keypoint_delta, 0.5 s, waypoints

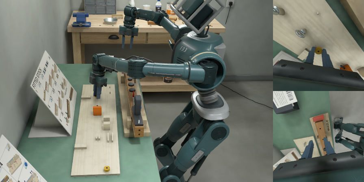R -37 651 1807, -8 99 -10, 99 8 8, 35. L -191 835 1523, -9 99 -6, 57 0 -82, 24. Base. Camera 1733, 1 47 88, 100 -3 0

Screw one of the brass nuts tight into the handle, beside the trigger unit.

R500500500 L599404391503501520517501465 B500500500
